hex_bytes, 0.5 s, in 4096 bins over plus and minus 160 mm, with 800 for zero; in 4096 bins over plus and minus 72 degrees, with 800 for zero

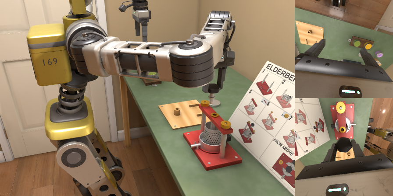R 202 381 796, -1 100 1, -91 0 -41, 46. L -37 323 1229, 0 100 0, -28 0 96, 110. Base. Camera 1417, -1 46 89, 100 3 0

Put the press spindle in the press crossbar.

9088088F68037FE6D1ABC800800800800800800000800800800
